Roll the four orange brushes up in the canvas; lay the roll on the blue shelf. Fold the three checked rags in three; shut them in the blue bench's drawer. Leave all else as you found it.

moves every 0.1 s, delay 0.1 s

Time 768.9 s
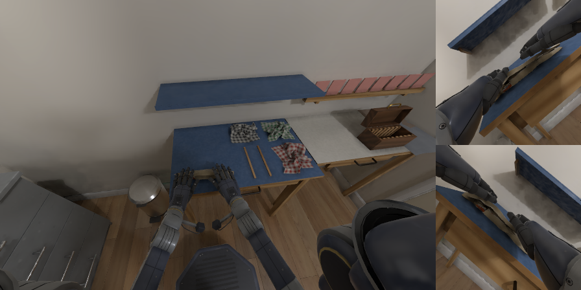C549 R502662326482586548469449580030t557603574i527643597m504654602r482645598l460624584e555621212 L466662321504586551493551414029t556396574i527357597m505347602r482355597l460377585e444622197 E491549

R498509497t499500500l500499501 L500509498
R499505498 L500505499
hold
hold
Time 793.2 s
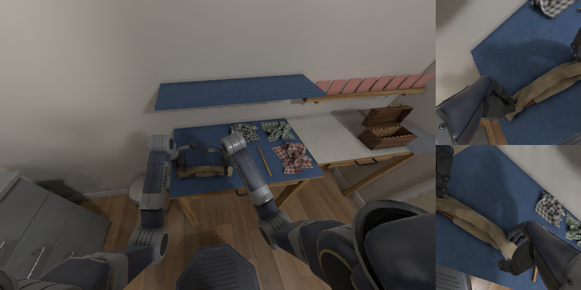C549 R507647344502595469496531595046t515517624i521578625m504578625r488577622l472580610e544628277 L458647345510595470507469405000t515461626i521448626m504452627r487453621l472451609e448626267 E491549

Lt501480493i499509496m501506496
Lt501481493
Lm501506497
hold
hold
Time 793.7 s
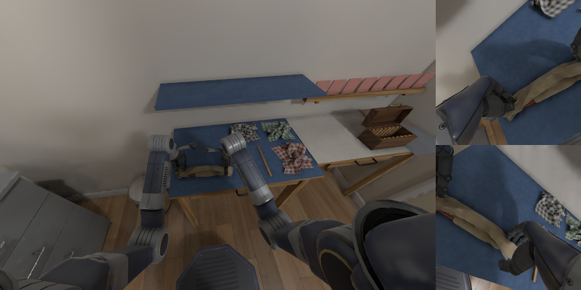C549 R507647344502595469496531595046t515517624i521578625m504578625r488577622l472580610e544628277 L458647345510595470507469405000t515459625i521446626m504451626r487453621l472451609e448626267 E491549

hold
L500498499
L500495498501500500500
L499492497503500500500
L499491496504500501500
L500490495504500501500
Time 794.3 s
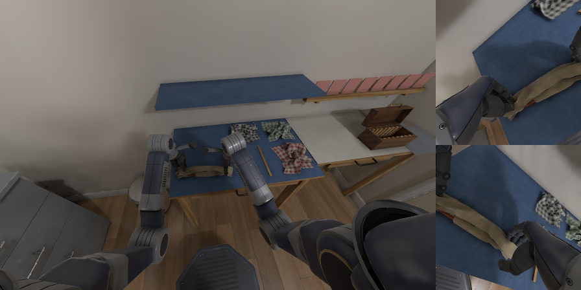C549 R507647343502595469496531595046t515517624i521578625m504578625r488577622l472580610e544628277 L457645345510596473507472404000t515459625i521446626m504451626r487453621l472451609e448626266 E491549

L500490495503500500500
L500490496503500500500
L500490496504500501500
L500490495504500501500
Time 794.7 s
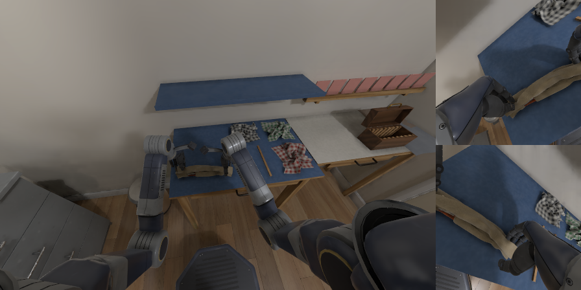C549 R507647344502595469496531595046t515517624i521578625m504578625r488577622l472580610e544628277 L457641343509597478508478403000t515459625i521446626m504451626r487453621l472451609e448627264 E491549

L500490496503500500500
L500492497502501500500
L499495497
L499497498501500500500
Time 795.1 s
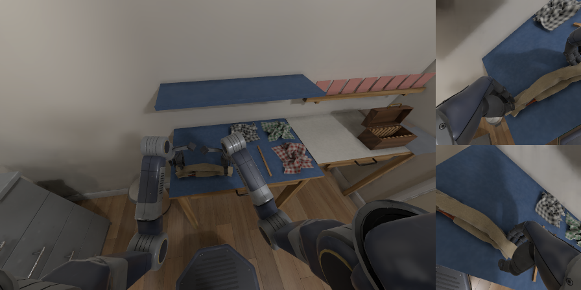C549 R507647344502595469496531595046t515517624i521578625m504578625r488577622l472580610e544628277 L457637342508598483507482402000t515459625i521445626m504451626r487453621l472451609e448628263 E491549

hold
hold
hold
R499501501
R498502504
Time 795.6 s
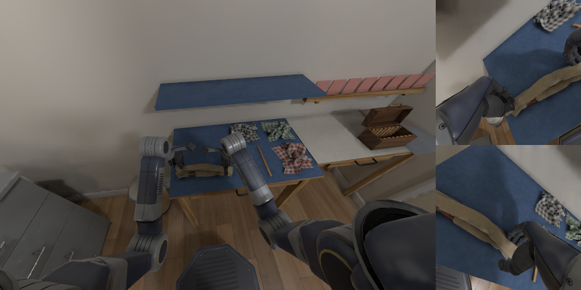C549 R507647344502595469496531595046t515517624i521578625m504578625r488577622l472580610e544628277 L457637342508598483507483402000t515459625i521445626m504451626r487453621l472451609e448628263 E491549

R497501505
R497501504
R499503502
R500505500
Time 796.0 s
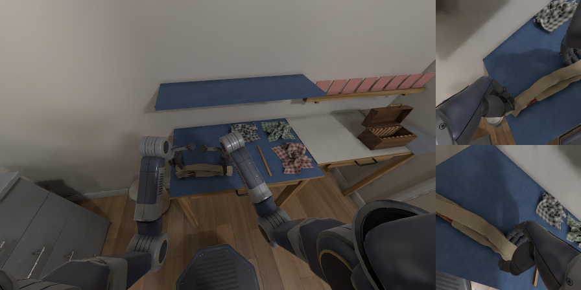C549 R506648346502595469496531595046t515517624i521578625m504578625r488577622l472580610e544628278 L457637342508598483507483402000t515459625i521445626m504451626r487453621l472451609e448628263 E491549

R501505499
R500505498
R500503497
R501500495
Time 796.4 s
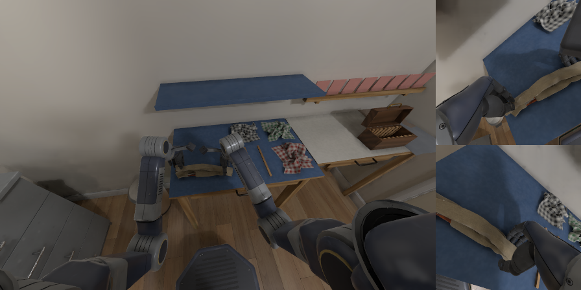C549 R506651346502595469497531595046t515517624i521578625m504578625r488577622l472580610e544628277 L457637342508598483507483402000t515459625i521445626m504451626r487453621l472451609e448628263 E491549

R501499494
R501499494
R501499494
R501499494
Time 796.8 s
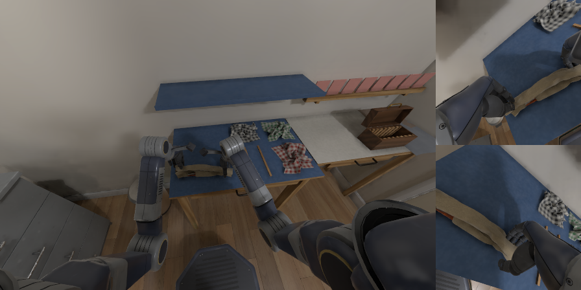C549 R506651344502595469496531595046t515517624i521578625m504578625r488577622l472580610e545629275 L457637342508598483507483402000t515459625i521445626m504451626r487453621l472451609e448628263 E491549

R500498495
R500496496
R501496497
R501496497
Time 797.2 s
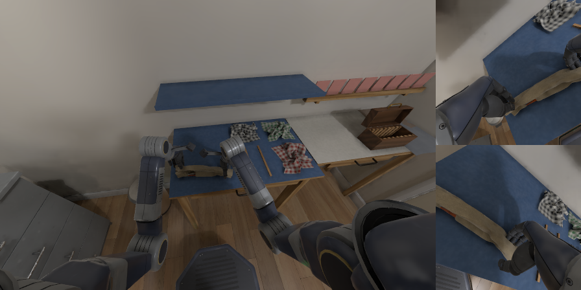C549 R507650342502595470496531595046t515517624i521578625m504578625r488577622l472580610e545629274 L457637342508598483507483402000t515459625i521445626m504451626r487453621l472451609e448628263 E491549

R500495498
R500494498
R500493499
R500493499
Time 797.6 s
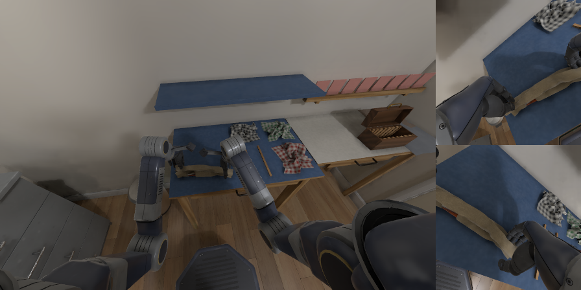C549 R507648341502595469496531595046t515517624i521578625m504578625r488577622l472580610e545629275 L457637342508598483507483402000t515459625i521445626m504451626r487453621l472451609e448628263 E491549

hold
hold
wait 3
R501499498
hold
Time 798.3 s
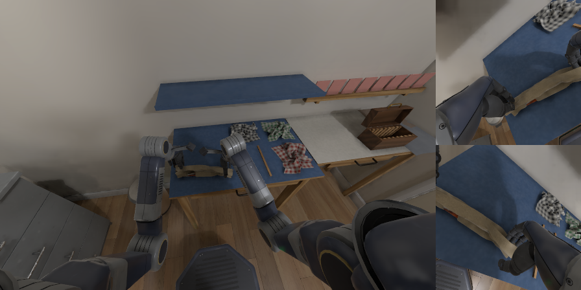C549 R507647341502595469496531595046t515517624i521578625m504578625r488577622l472580610e544629275 L457637342508598483507483402000t515459625i521445626m504451626r487453621l472451609e448628263 E491549

hold
hold
R499499502
R498499505
